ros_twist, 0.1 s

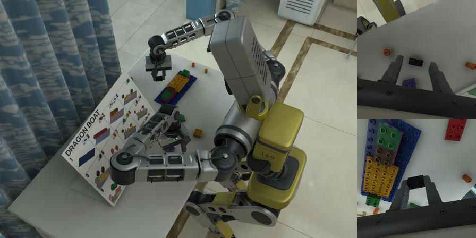R 518 -172 69, 6 -8 -99, 82 57 0, 31. L 253 144 50, -22 16 -96, 58 81 0, 53. Base. Camera -128 811 1274, 30 -54 -79, -88 -48 0

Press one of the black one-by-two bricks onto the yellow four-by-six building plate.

right_twist: {linear: {x: -0.144, y: -0.123, z: 0.013}, angular: {x: -0.06, y: 0.01, z: -1.22}}
right_gripper: {position: 0.000}
left_twist: {linear: {x: 0.000, y: 0.000, z: 0.000}, angular: {x: 0.00, y: 0.00, z: 0.00}}
left_gripper: {position: 0.053}
cmd_vel: {linear: {x: 0.000, y: 0.000}, angular: {z: 0.00}}
